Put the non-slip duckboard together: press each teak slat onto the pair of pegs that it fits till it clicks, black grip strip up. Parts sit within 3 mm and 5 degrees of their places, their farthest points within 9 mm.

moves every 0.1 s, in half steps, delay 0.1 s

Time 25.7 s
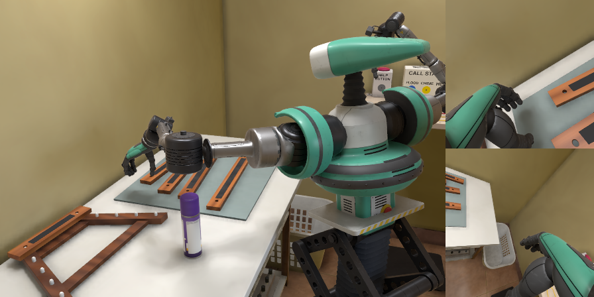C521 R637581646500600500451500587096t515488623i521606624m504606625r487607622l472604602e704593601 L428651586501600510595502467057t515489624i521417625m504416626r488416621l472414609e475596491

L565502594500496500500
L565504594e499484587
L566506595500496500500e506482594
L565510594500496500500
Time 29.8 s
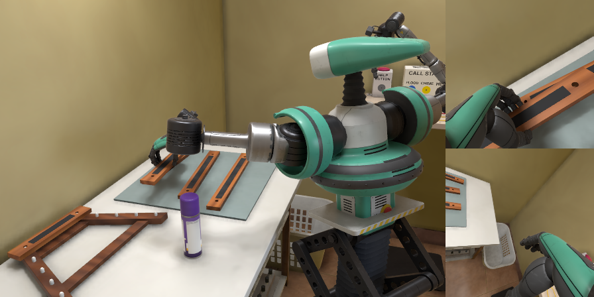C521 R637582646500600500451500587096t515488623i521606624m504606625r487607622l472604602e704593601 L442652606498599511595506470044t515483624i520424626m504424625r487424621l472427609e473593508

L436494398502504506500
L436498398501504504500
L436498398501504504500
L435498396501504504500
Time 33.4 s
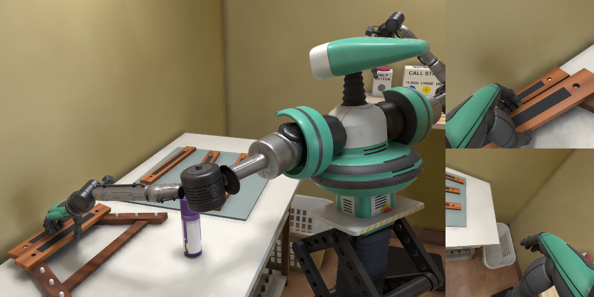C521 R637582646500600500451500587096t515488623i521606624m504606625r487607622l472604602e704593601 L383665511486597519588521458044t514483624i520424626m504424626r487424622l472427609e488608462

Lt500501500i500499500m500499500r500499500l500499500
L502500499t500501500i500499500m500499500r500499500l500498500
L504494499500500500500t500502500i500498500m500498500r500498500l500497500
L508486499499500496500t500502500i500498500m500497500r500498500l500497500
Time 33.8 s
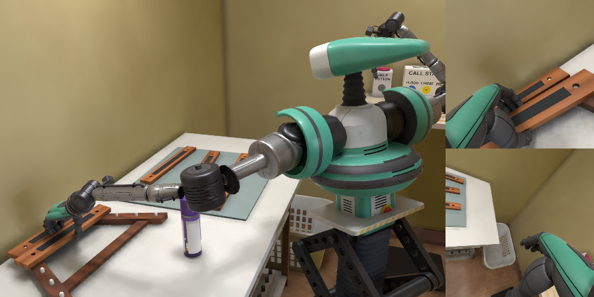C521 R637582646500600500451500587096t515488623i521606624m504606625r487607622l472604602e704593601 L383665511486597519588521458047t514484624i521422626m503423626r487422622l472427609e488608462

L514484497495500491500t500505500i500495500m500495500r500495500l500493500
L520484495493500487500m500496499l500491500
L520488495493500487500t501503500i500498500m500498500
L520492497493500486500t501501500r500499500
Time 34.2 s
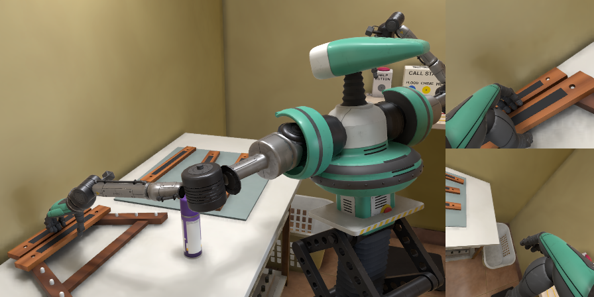C521 R637582646500600500451500587096t515488623i521606624m504606625r487607622l472604602e704593601 L385663511491598516589515457056t514488624i521417626m503418626r487418622l472419609e489607462

L520496497493500486500t501500500m501501500
L522500496493500486500
L520510495494500489500
L514522497495500491500
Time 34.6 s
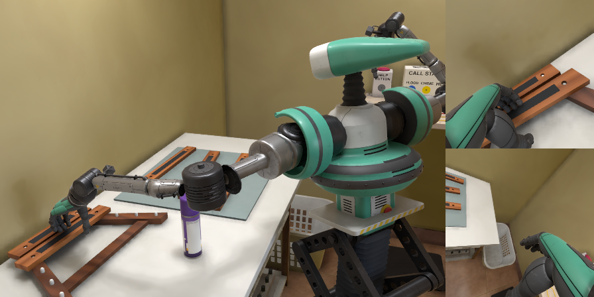C521 R637582646500600500451500587096t515488623i521606624m504606625r487607622l472604602e704593601 L390662510500599511590505457056t515489624i521417626m504418626r487417622l472416609e489606461

L508530497
L506538498
L503542497
L503542497m500502502r501500500
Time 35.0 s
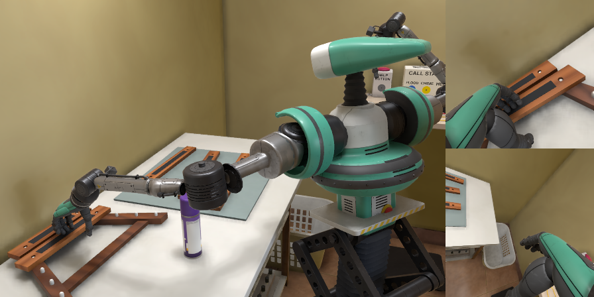C521 R638582646500600500451500587096t515488623i521606624m504606625r487607622l472604602e704593601 L391663510501599510590503457057t515489624i521418626m504416623r487417622l472416609e489606461

L503542497m500502503r501500500
Li501500499
Lm500502504
hold
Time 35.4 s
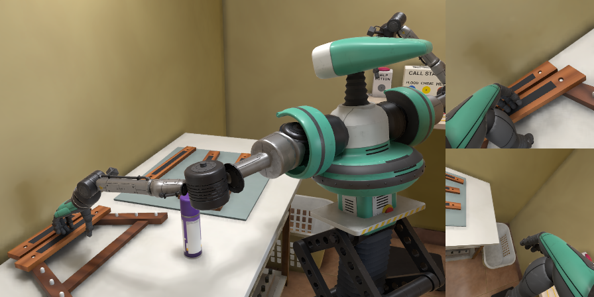C521 R638582646500600500451500587096t515488623i521606624m504606625r487607622l472604602e704593601 L391664510499599511590506458056t515489624i520418625m504417623r488418622l472416609e489606461

hold
L504526494t500501500i500499501m501500505r500498500l501498500
L505510496e498506505
L507484502m501500505
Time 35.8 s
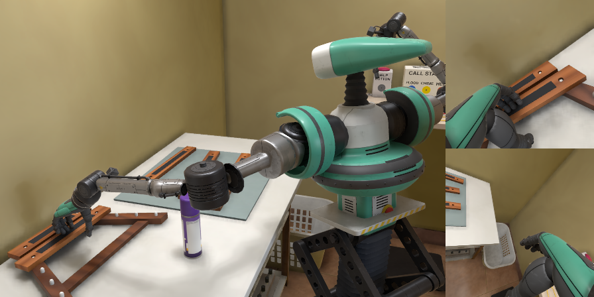C521 R638582646500600500451500587096t515488623i521606624m504606625r487607622l472604602e704593601 L391663510499599510590505457056t515489624i521418625m503417624r488417622l472415609e489606461

L510462516
L519448548m501501501
L530448578m500500498
L537464599499500498500m500500497
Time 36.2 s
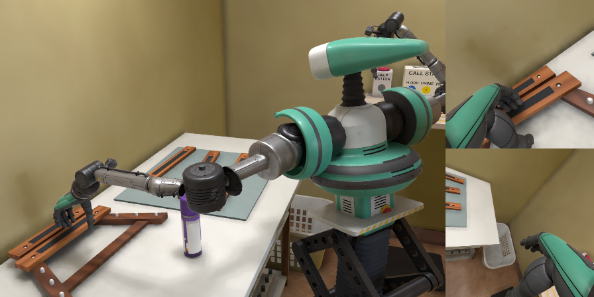C521 R637581646500600500451500587096t515488623i521606624m504606625r487607622l472604602e703593601 L393657513503600509590501457058t515490624i521417626m504417629r488416621l473414609e489606461

L538478607
L538488612
L540494611
L540496611
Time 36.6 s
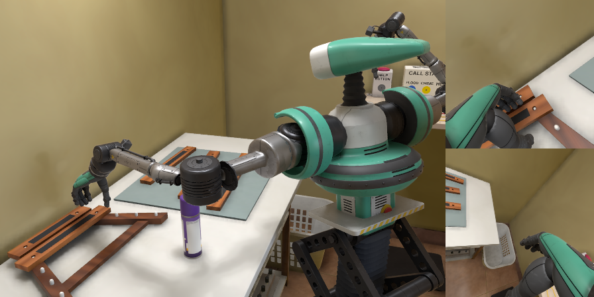C521 R637581646500600500451500587096t515488623i521606624m504606625r487607622l472604602e704593601 L401652534504600509591500458058t515490624i521417626m504417626r488416621l473414609e486604465

L541498611
L540498611
L540500611501498502500
L540500611
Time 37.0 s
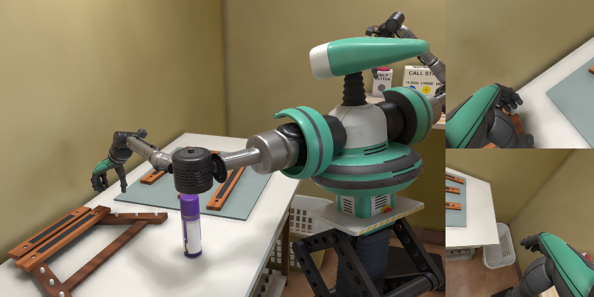C521 R637581646500600500451500587096t515488623i521606624m504606625r487607622l472604602e703593601 L409651556504600509591500458058t515490624i521417626m504417626r488416621l473414609e481601473

L541500611e473480567
L541500609
L539498609
L541502609
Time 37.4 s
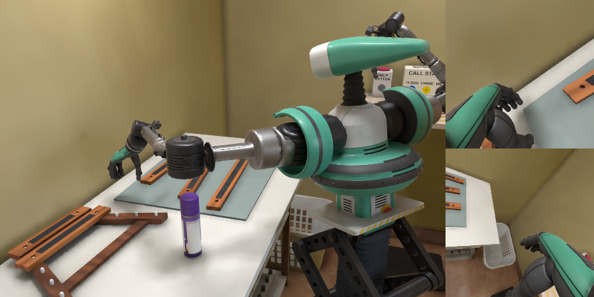C521 R637581646500600500451500587096t515488623i521606624m504606625r487607622l472604602e704593601 L417651579503600509591501459058t515490624i521417626m504417626r488416621l473414609e476597487

L540500611
L540500611e496482591
L540500611
L539498609
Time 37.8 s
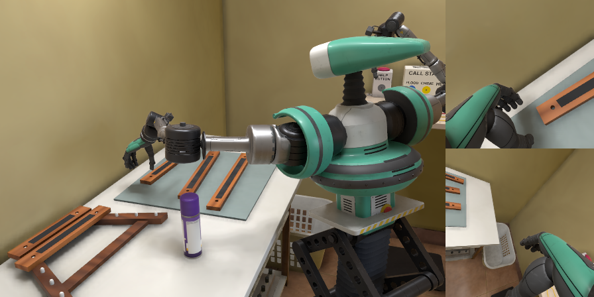C521 R637582646500600500451500587096t515488623i521606624m504606625r487607622l472604602e704593601 L424651598503600509591501459058t515490624i521417626m504417626r488416621l473414609e473595505

L541500609501498502500
L541504609
L539506609
L539510609e543506610
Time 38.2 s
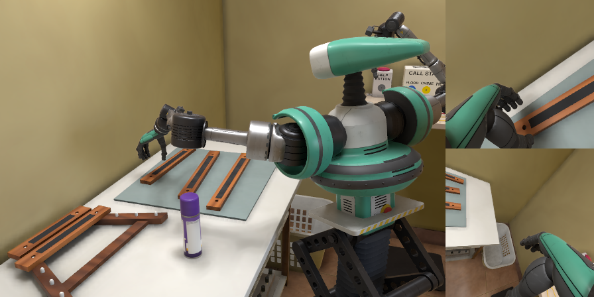C521 R637581646500600500451500587096t515488623i521606624m504606625r487607622l472604602e704593601 L433651623502600509591502459058t515490624i521417626m504417626r488416621l473414609e476594526

L538514607e554512610
L533522592e558520598
L526530573
L513530542
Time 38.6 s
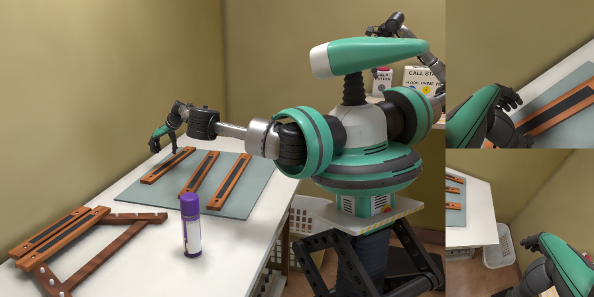C521 R637582646500600500451500587096t515488623i521606624m504606625r487607622l472604602e704593601 L440654644502600509591502459058t515490624i521417626m504417626r488416621l473414609e486596548

L506528517
hold
hold
L497500499
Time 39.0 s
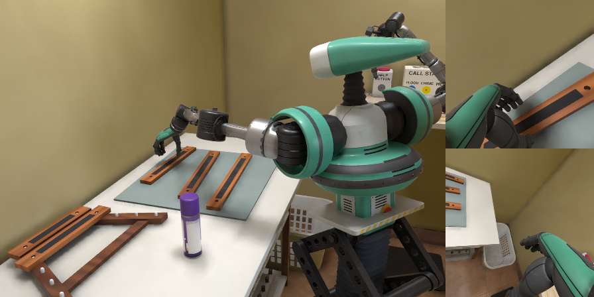C521 R637582646500600500451500587096t515488623i521606624m504606625r487607622l472604602e704593601 L442660650502600509591502459058t515490624i521417626m504417626r488416621l473414609e492601555

hold
hold
L500512500
L500526500502498499500
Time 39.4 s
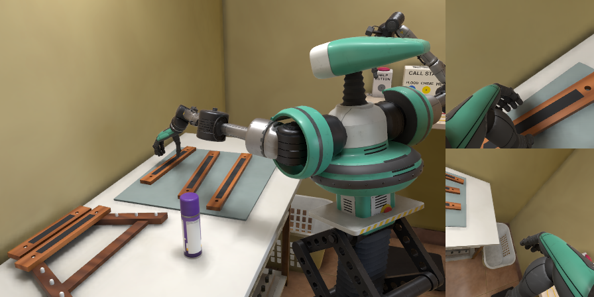C521 R637582646500600500451500587096t515488623i521606624m504606625r487607622l472604602e704593601 L442660650501600509591502459058t515490624i521417626m504417626r488416621l473414609e492601555

L500542500
L500546500t500497500i500502500m500503500r500503500l500502500
L500538500t500495500i500504500m500505500r500505500l500505500
L500524500i500504500m500505500r500505500
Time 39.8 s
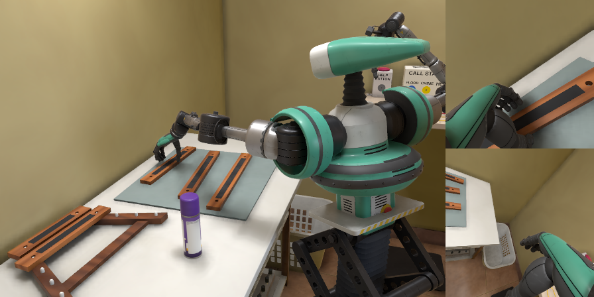C521 R637582646500600500451500587096t515488623i521606624m504606625r487607622l472604602e704593601 L442667650502599510592502460057t515490624i521417626m504418626r488417621l473414609e493604556

L500510500t500495500i500505500m499506500r500505500l500504500
Lt500496500i500505500m499506500r500505500l500504500
Lt500496500i500506500m500506500r500505500l500504500
Lt500501500i500506500m500500499r500505500l500504500
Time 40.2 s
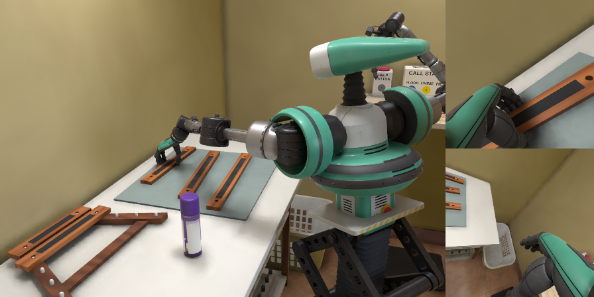C521 R637581646500600500451500587096t515488623i521606624m504606625r487607622l472604602e704593601 L442670650502599510592503460047t515485625i521423626m504424626r488423621l473420609e494606556

Lt500496499i500502499m500502499r500506500l500507500
Lt501488499i499504499m500503499r500501500
Lt501480497i499506498m500505499r500501500
Lt501480497i499508499
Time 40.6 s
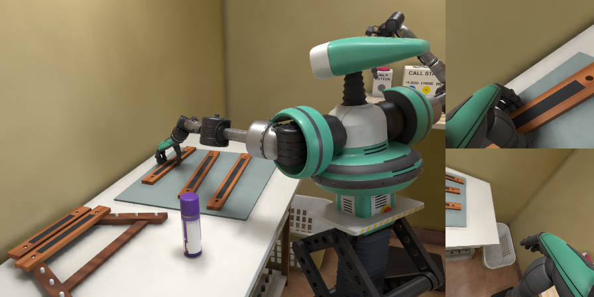C521 R637582646500600500451500587096t515488623i521606624m504606625r487607622l472604602e704593601 L442670650502599510592502460046t515486624i521426625m504425625r488427622l473427609e494606556

Lt501481497i500509499m500506499l500501500
L500492500
L500478500t500482497
L497456491i500510498r500503499
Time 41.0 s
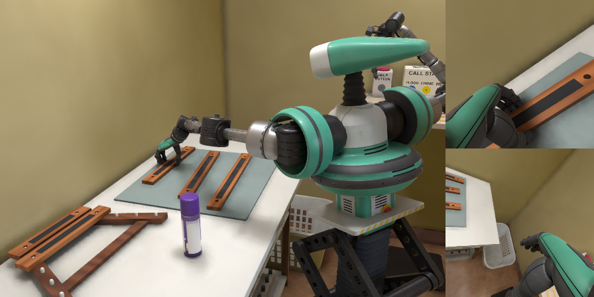C521 R637582646500600500451500587096t515488623i521606624m504606625r487607622l472604602e704593601 L442670650502599510592502460044t516484624i521425626m504425626r488425622l473429609e493606556

L493432473
L483424447501502502500e444446433
L476434420501502502500e439446405
L468454399501502504500
